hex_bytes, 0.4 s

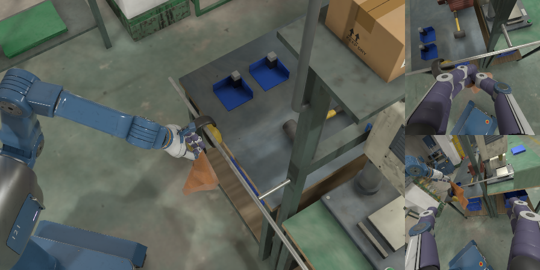R -262 1081 189, 57 43 69, 60 35 -72, 126, tips 0 -75 146, 12 74 147, -12 74 147. L -94 1201 651, 53 81 24, 26 11 -96, 0, tips 0 3 146, 12 0 147, -12 -5 148. Camera 1635, -6 87 50, 100 7 0

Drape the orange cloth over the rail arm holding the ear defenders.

800800800800800800000800800800800800800800800800BA580E4BF7A5842812FFF8007DC7E88008157F08008197F4
